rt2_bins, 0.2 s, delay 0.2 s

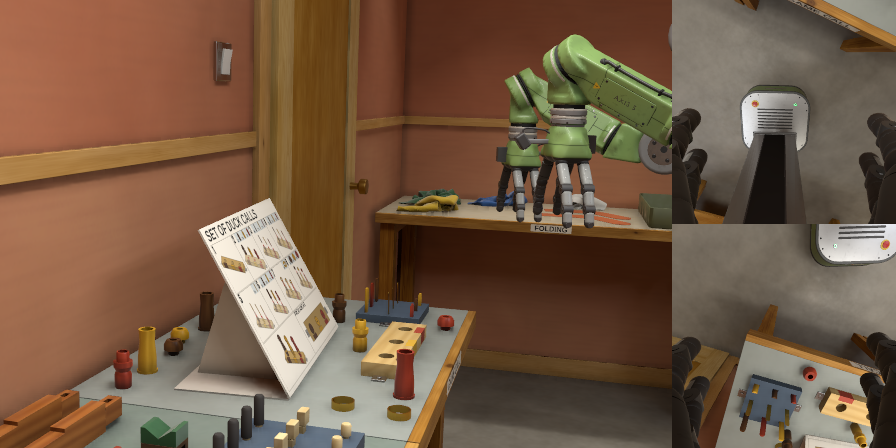R 352 -396 1064, 0 0 -100, 0 100 0, 126, tips 18 -74 147, 18 74 147, -18 74 147, -18 -74 147. L 385 -51 1107, 0 0 -100, 0 -100 0, 126, tips 18 74 147, 18 -74 147, -18 -74 147, -18 74 147. Base. Camera 900 1323 1301, -9 -98 -15, -100 9 3

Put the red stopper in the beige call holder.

0 128 128 128 128 128 128 0 128 128 128 128 128 128 128 128 128 128 128 128 128 128 128 128 128 128 0 128 128 128 128 128 128 128 128 128 128 128 128 147 129 122
